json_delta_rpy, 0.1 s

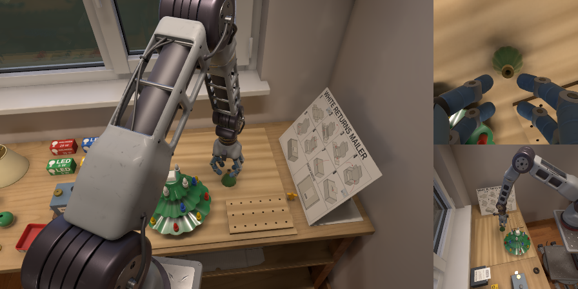R 707 -141 106, -1 1 -100, -14 -99 -1, 26, tips 18 -21 147, 18 21 147, -18 21 146, -18 -21 147. Base. Camera 68 -199 908, 68 10 -73, 12 -99 -2

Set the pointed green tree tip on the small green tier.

{"arm": {"position": {"x": 0.3, "y": -0.8, "z": -0.6}}}
